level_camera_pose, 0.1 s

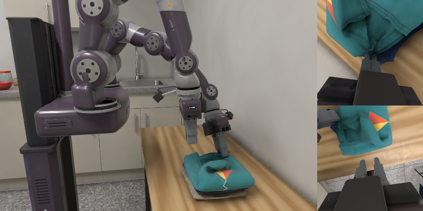R 94 249 626, 8 100 4, 3 3 -100, 22. L 223 352 728, 20 88 -43, -37 47 80, 5. Base. Camera 421, 0 23 97, 100 1 0
R523562407508600504503503400022 L556588432520588457463547580005 B500500500

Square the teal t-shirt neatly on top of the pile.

R523562406508600503503503400022 L556588432520588457463547580000
